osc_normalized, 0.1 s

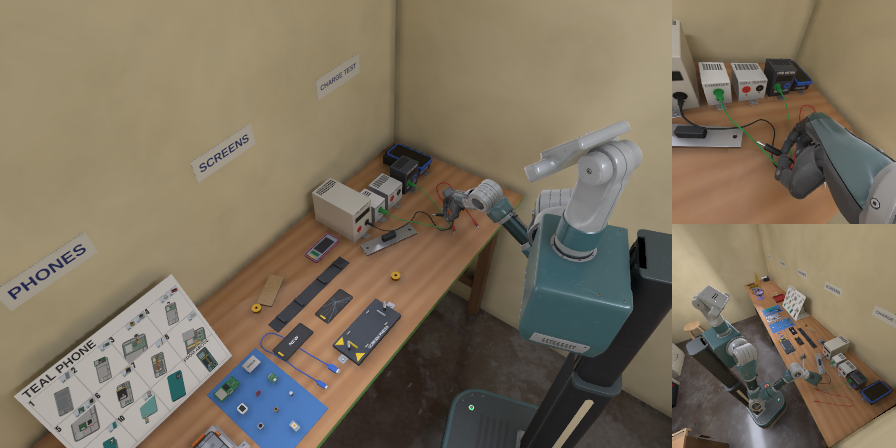R 342 -423 91, 30 13 -95, 40 -92 0, 0, tips 17 37 106, 19 52 108, 6 45 63, -10 43 56, -22 42 51. Base. Camera 211 694 1226, 29 -63 -72, -93 -35 -7

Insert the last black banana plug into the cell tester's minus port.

[0.029, -0.056, -0.034, -0.007, 0.055, -0.159, 0.99, 0.000, 0.000, 0.000, 0.000, 0.000, 0.000, 0.000, 0.000, 0.000, 0.000, 0.000, 0.000, 0.000, 0.000, 0.000, 0.000, 0.000, 0.000]
